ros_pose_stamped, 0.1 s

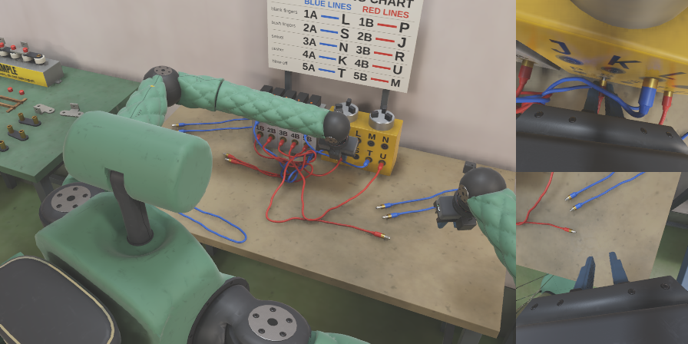R 678 -328 179, 32 27 -91, 64 -76 0, 27. L 885 86 54, 48 12 -87, 25 -97 0, 12. Base. Camera -256 -527 1076, 58 49 -65, 62 -78 -3
right_pose: {position: {x: 0.6783, y: -0.3279, z: 0.1789}, orientation: {x: -0.917, y: -0.335, z: -0.204, w: 0.075}}
right_gripper: {position: 0.0272}
left_pose: {position: {x: 0.8847, y: 0.0859, z: 0.0542}, orientation: {x: -0.959, y: -0.122, z: -0.256, w: 0.031}}
left_gripper: {position: 0.0124}
base: {forward: 0.0000, left: 0.0000, turn_left: 0.000}

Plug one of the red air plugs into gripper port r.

right_pose: {position: {x: 0.6784, y: -0.3279, z: 0.1787}, orientation: {x: -0.917, y: -0.335, z: -0.204, w: 0.075}}
left_pose: {position: {x: 0.8867, y: 0.0852, z: 0.0527}, orientation: {x: -0.959, y: -0.122, z: -0.255, w: 0.029}}
left_gripper: {position: 0.0003}
base: {forward: -0.0002, left: 0.0000, turn_left: 0.000}
